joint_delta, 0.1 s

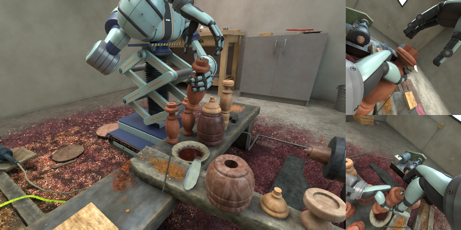R joints 38 47 -10 120 63 -100 21, 497 -289 703, -7 9 -99, 96 29 -4, 90, tips 15 -6 124, 21 99 125, 4 100 125, -13 99 122. L joints 41 -4 -70 82 4 -21 117, 475 -321 605, -13 -97 -19, -99 13 2, 0, tips 15 -43 123, 21 -55 122, 5 -51 116, -12 -57 120. Torso joints 71. Camera 796 -819 722, -58 72 -38, 78 62 -3

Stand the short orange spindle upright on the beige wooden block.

R527498469489489483537501t500500500i500500500m500500500r500500500 L503501498503502495500501t501485495i500505498m500502499r500504499
